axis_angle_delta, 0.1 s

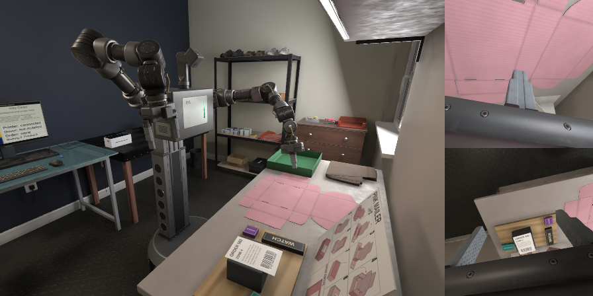R 403 -487 1164, 8 7 -99, -7 100 6, 110. L 690 130 917, 30 -25 -92, 95 7 29, 0. Base. Camera 978 -995 1374, -53 79 -31, 83 55 0

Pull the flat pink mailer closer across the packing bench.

right position: -0.4 -1.5 -1.9; rotation: 0.53 -0.63 0.57 7.1
left position: 0.0 0.0 0.0; gripper: 0.0
base: 0.0 0.0 0.0
